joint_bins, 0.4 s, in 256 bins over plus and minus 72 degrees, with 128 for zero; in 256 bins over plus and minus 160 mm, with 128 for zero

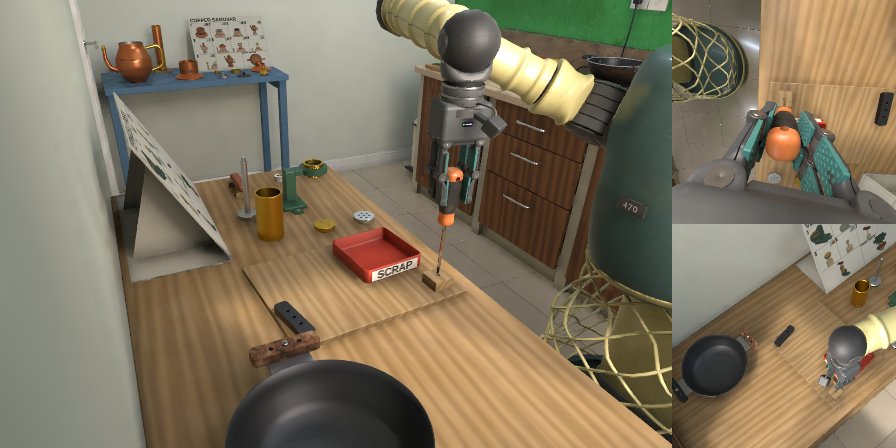R joints 120 36 80 114 115 88 -5, 611 -42 202, 0 -1 -100, 99 -16 0, 31. Torso joints 478. Base. Camera 1088 576 531, -36 -81 -46, -92 40 0

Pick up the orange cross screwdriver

135 126 130 119 136 134 141 0 128 128 128 128
